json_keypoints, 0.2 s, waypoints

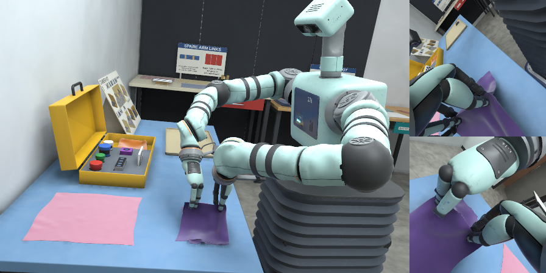R 461 195 60, 1 0 -100, -3 100 0, 0, tips 12 30 106, 17 42 105, 4 42 105. L 389 193 59, 0 0 -100, -3 100 0, 0, tips 12 -29 106, 18 -41 105, 4 -43 105. Base. Camera 585 1015 488, -15 -95 -28, -99 13 11
{"right": {"points": [460.8, 194.3, 179.7, 461.7, 184.7, 59.7, 461.2, 204.7, 59.7], "thumb": [12.3, 30.0, 105.7], "index": [16.7, 41.7, 105.3], "middle": [4.1, 42.4, 105.4]}, "left": {"points": [389.1, 193.1, 179.0, 388.8, 203.1, 59.0, 389.3, 183.1, 59.0], "thumb": [11.7, -29.2, 105.7], "index": [17.5, -40.6, 105.0], "middle": [3.5, -42.8, 105.3]}, "base": [0.0, 0.0, 0.000]}

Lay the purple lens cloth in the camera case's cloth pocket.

{"right": {"points": [460.4, 194.4, 194.3, 461.2, 184.6, 74.2, 460.6, 204.8, 74.3], "thumb": [14.7, 49.8, 98.6], "index": [16.4, 31.3, 101.2], "middle": [3.7, 38.0, 103.5]}, "left": {"points": [389.3, 193.3, 193.4, 388.7, 203.1, 73.4, 389.2, 183.1, 73.5], "thumb": [13.9, -48.3, 99.5], "index": [16.7, -31.4, 101.5], "middle": [3.8, -37.8, 103.0]}}
